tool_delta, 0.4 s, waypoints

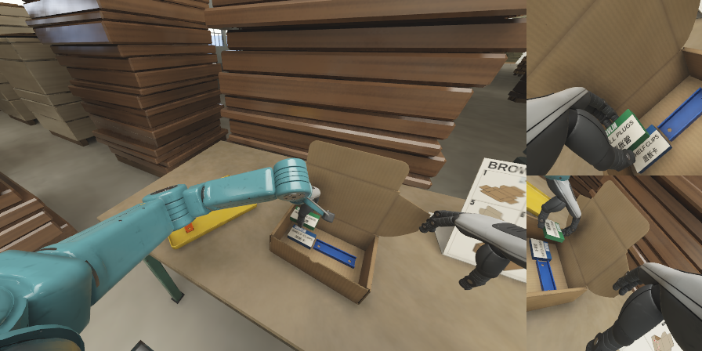R 354 323 185, 5 98 19, -4 -19 98, 88, tips 15 -4 125, 21 98 125, 4 99 125. L 125 407 348, 0 100 0, -56 0 -83, 45, tips 15 -14 124, 21 -74 126, 4 -74 125. Base. Head 24 37. Camera 1336, 0 59 80, 100 0 0

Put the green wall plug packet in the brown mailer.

R501500500500500500501t500500500m500500500 L502498569500500500485t501489498i499508499m500503499 B500500500
